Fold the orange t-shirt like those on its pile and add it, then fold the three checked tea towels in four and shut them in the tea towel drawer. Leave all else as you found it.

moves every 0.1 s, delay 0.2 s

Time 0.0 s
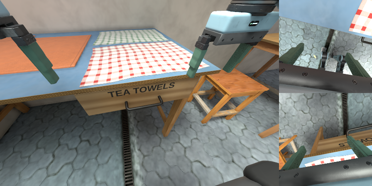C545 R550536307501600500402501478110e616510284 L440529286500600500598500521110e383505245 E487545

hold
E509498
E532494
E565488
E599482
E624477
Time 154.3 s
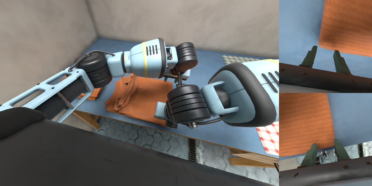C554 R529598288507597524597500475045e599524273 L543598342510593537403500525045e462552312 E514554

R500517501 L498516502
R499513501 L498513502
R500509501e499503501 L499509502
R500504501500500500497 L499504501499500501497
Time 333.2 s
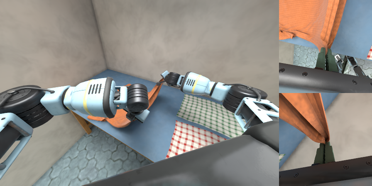C540 R554602422501550587437433539002e600563315 L492602323490594531581526448004e422548294 E486540

R499500501
R498500501 L498500501 B500499500
R499500501 B499498500
R499500501 L499499500
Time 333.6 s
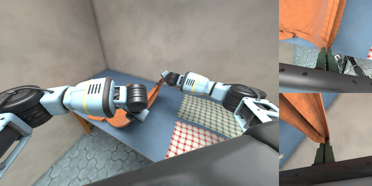C540 R553602423501550587437433539002e599563316 L491602323490594531581526448004e422548294 E486540

R499500501 L499499500 B498499500
R497500501 L497500501 B498498500
R497500502 L496500501 B498498500
R498500502 L497500501 B498498500
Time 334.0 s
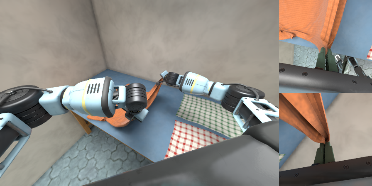C540 R552602423501550587437433539002e598563316 L490602324490594531581526448004e421548294 E486540

R498500503 L497500502 B497497500
R496499502 L496500502 B497497500
R496499502 L496500501 B497497500
R496500503 L496500501 B497497499
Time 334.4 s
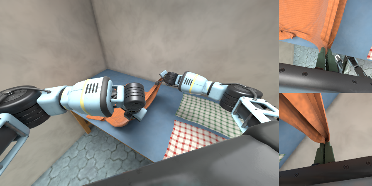C540 R551602424501550587437433539002e597563317 L489602324490594531582526448004e419548293 E486540

R496501503 L495500502 B497496499
R496500503 L495500503 B497496500
R496500503 L496499503 B496496500
R495500503 L496499502 B496496500
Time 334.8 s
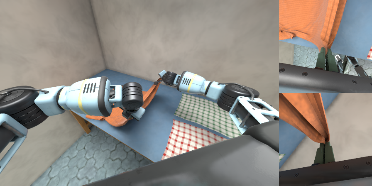C540 R549602425501550587437433539002e595563318 L487602325490594531581526448004e418548293 E486540

R495500502 L495500501 B496496500
R495500503 L495500502 B496496500
R495500503 L495500503 B496496500
R495500503 L495500503 B497496500
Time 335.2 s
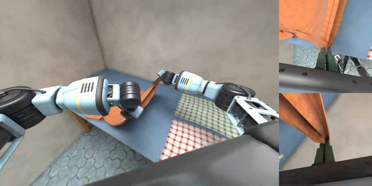C540 R547602426501550587437433539002e593563319 L485602326490594531581526448004e416548293 E486540

R496500503 L495500502 B497496500
R496500503 L495500502 B496496499
R496500503 L495500502 B496497499
R496500502 L496499501 B497497500
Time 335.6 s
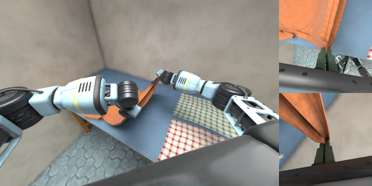C540 R545602427501550587437433539002e591563319 L483602328490594531582526448004e414548292 E486540

R495500502 L495500502 B497497500
R496501503 L495500503 B497497500
R497500503 L496500502 B497497500
R497499502 L497499501 B498497500
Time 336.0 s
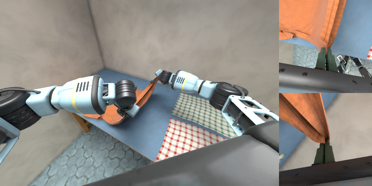C540 R543602428501550587437433539002e588563320 L481602329490594531581526448004e413548292 E486540

R497500501 L498500501 B498497500
R497501502 L497500501 B498498500
L497500501 B498498500
R499499501
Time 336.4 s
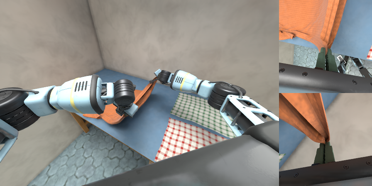C540 R542602429501550587437433539002e587563321 L480602329490594531582526448004e412548291 E486540

R499499501 L499500500 B499499500
hold
L498500500 B499499500
L499500500
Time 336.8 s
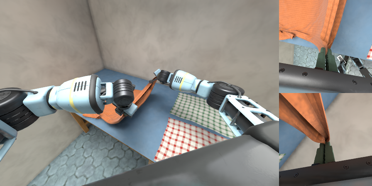C540 R541602429501550587437433539002e586563321 L479602330490594531581526448004e411548291 E486540

R500500500
hold
hold
R500500500 L500500500
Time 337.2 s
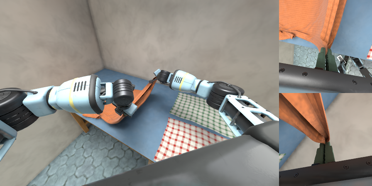C540 R541602429501550587437433539002e586564321 L479602330490594531581526448004e411548291 E486540

hold
hold
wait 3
R503506499499500500500 L502506498
R507514497499499499500 L506514496
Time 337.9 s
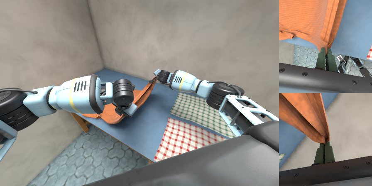C540 R541602429501550587437433539002e586564321 L479602330490594531581526448004e411548291 E486540

R511523496498499499500 L510522494499500501500
R513526495497499499500 L512525493499499502500
R514527494497498499500 L513527493
R514528493497498498500 L513528492499499501500
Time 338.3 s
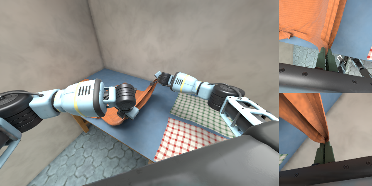C540 R543608428501551586436434540002e588565320 L481608328489595531581526448004e414552292 E486540

R515527492497499498500 L513527491
R515527492497499499500 L514527491499500501500
R515527492497498499500 L515527491500500501500e517513501
R516527491497498498500 L515526490501500501500e518512501
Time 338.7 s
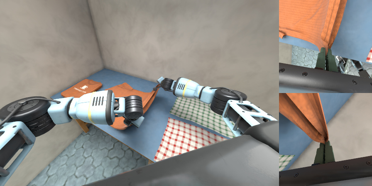C540 R549619425500555583434437541002e591569318 L487619325487595530582527449004e420558293 E486540

R516525491497499499500 L515525490501500501500
R515526490496499499500 L515526490500500501500
R516525491496499499500 L516525490500500501500
R517525490497498499500 L516525489501500501500
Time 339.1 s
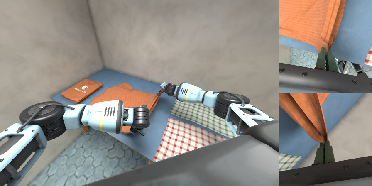C540 R556631421499559581432440543002e594573315 L493631321485594530581529449004e427564293 E486540

R516525490497498499500 L516525489501500501500
R516525490496498498500 L516525489501500502500
R516524491496498498500 L516524490
R517525490496498499500 L517524490501500501500
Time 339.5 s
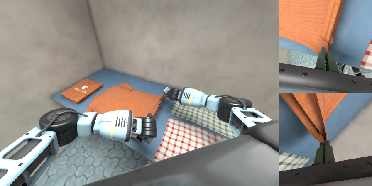C540 R562642417497563577430444544002e597575313 L500642317484594531581531449004e435572292 E486540

R517525489496498499500 L517524489501500501500e522513494
R517523490496499499500 L517523489e522512494
R513519492496499499500 L513519491500500501500
R509513495 L508513494
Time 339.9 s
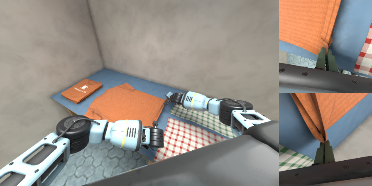C540 R570652412496568573428448545002e599578311 L507652313482593532580533450004e445578289 E486540

R504505498 L504506497
L502502499500500500500
R501502500
hold
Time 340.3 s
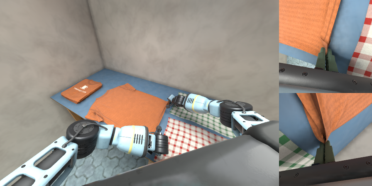C540 R574658410496570571427449546002e599579310 L511658310481593533580534450004e450582287 E486540

hold
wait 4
R500496500497500497500 L499495500498500497500
R499491500495500493500 L499489500496500494500
R497485500493500490500 L498483501494499491500
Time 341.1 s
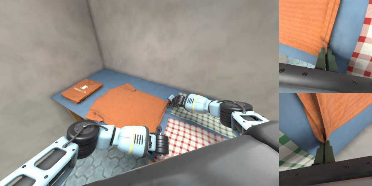C540 R574658410496570571427449546002e599579310 L512658310481593533580534450004e450582287 E486540

R496481500492500488500 L497481501493499489500
R497480501492500487500 L497481501492500488500
R496482501492499488500e487483512 L498482501491500488500
R497483502493500488500 L498483502491500487500
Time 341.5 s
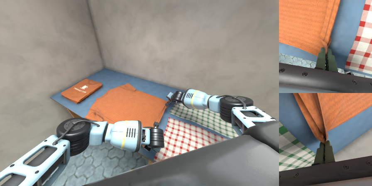C540 R573652409505577564421464550002e598573313 L511652310493596525583520449004e441580289 E486540

R498483502493500488500 L498484502492500487500
R498485502493500488500 L497485501492500487500
R497486502493500489500 L497486501492500488500e477499497
R498490502494500491500 L498490501494500490500e482499497
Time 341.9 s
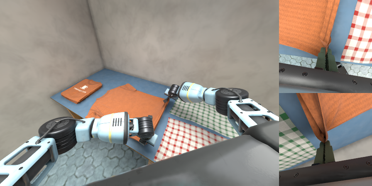C540 R572645410519581555416484552002e592567318 L510644311511598514585498447004e430579289 E486540

R499494501496500493500 L498494501496500493500
R500496501 L499497500
L500499500499500499500
hold
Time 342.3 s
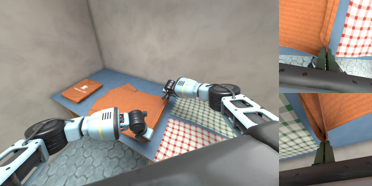C540 R571640411530582548415500553002e586565321 L509640312526596505583480448004e422579287 E486540

hold
hold
hold
R500501500
R500502500
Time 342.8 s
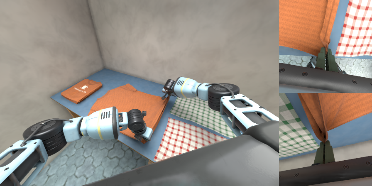C540 R571640411530582548415500553002e585564321 L509640312527596504583479448004e421579287 E486540

hold
hold
hold
hold
R501500500
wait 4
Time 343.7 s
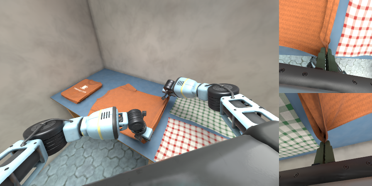C540 R571641411530582548415500553002e585565321 L509640312527596504583479448004e421579287 E486540

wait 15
R501503499499500498500 L501503499499500499500
R501506498499500497500 L501508498498500499500
R501510498499501496500 L501512498498500498500
R502511498498501496500 L502514499498500497500
R501513498498500496500 L501515499498500497500
R501514499498500497500 L500515500498500497500
